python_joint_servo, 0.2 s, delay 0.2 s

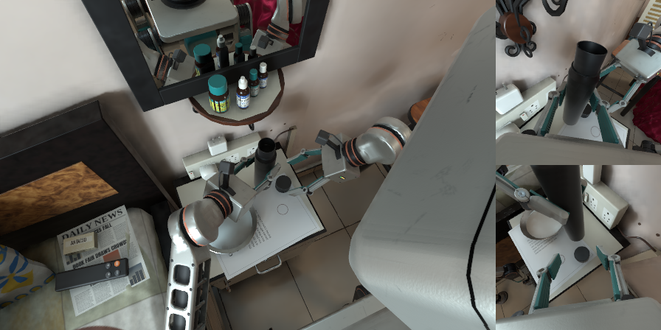R joints 55 29 -44 119 -162 85 -36, 575 -48 93, 27 56 -79, 91 -42 2, 82. L joints 38 16 -21 119 -147 68 -54, 612 28 162, 45 -79 -42, -87 -49 0, 50. Torso joints 70. Camera 334 188 816, 40 -16 -90, -38 -92 0
right.servo_j([0.963, 0.503, -0.761, 2.079, -2.836, 1.485, -0.636])
right.gripper.move(0.082)
left.servo_j([0.663, 0.275, -0.361, 2.080, -2.566, 1.190, -0.951])
left.gripper.move(0.050)
torso.move(0.070)

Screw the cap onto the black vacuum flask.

right.servo_j([1.476, 0.391, -1.234, 1.846, -2.828, 1.855, -0.593])
right.gripper.move(0.079)
left.servo_j([0.486, 0.464, -0.264, 2.250, -2.329, 1.216, -1.093])
left.gripper.move(0.040)
